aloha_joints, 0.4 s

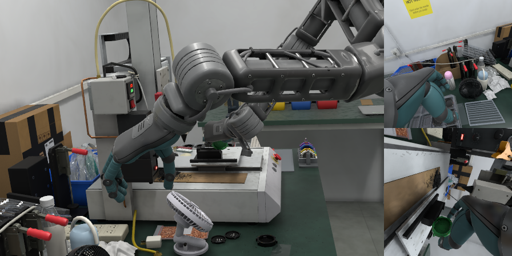R joints 37 -1 -99 67 -21 -105 47, 436 -36 230, 27 -87 -41, 96 30 1, 34, tips 15 14 124, 16 80 125, 7 45 62, -10 43 55. L joints -40 30 63 94 78 -66 -17, 230 690 367, 16 -29 -94, -88 -48 0, 60, tips 15 -9 125, 21 -84 125, 5 -84 125, -13 -85 122. Torso joints 623. Base. Camera -185 1267 629, 47 -85 -24, -88 -47 -7
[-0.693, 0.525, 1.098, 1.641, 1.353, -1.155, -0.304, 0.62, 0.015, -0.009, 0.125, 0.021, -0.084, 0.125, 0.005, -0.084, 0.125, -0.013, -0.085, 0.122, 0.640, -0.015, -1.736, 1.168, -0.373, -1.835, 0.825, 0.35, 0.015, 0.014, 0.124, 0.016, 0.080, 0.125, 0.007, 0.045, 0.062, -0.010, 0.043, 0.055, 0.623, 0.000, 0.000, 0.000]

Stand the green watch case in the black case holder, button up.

[-0.693, 0.525, 1.099, 1.641, 1.353, -1.155, -0.304, 0.62, 0.015, -0.009, 0.125, 0.021, -0.084, 0.125, 0.005, -0.084, 0.125, -0.013, -0.085, 0.122, 0.647, -0.033, -1.726, 1.126, -0.369, -1.806, 0.822, 0.19, 0.016, 0.026, 0.123, 0.017, 0.069, 0.124, 0.007, 0.044, 0.063, -0.010, 0.042, 0.056, 0.623, 0.000, 0.000, 0.000]
